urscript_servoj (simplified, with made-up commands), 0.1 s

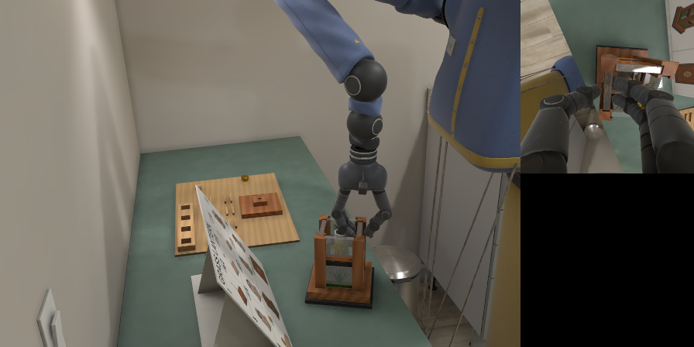R joints 109 -8 -119 124 -55 -2 -127, 432 168 175, 2 0 -100, 96 -28 2, 19, tips 0 -22 177, 15 20 178, -15 20 178. Torso joints 877. Base. Camera 707 1293 850, -4 -91 -41, -100 7 -6
servoj([1.9006, -0.1356, -2.0702, 2.1663, -0.9615, -0.0309, -2.2159])
rq_move(223)
set_thumb([0.000, -0.022, 0.177])
set_index([0.015, 0.020, 0.178])
set_middle([-0.015, 0.020, 0.178])
set_torso([0.877])
set_base([0.000, 0.000, 0.0000])

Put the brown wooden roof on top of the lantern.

servoj([1.9103, -0.1312, -2.0604, 2.1723, -0.9650, -0.0213, -2.2122])
set_base([0.000, 0.000, -0.0004])
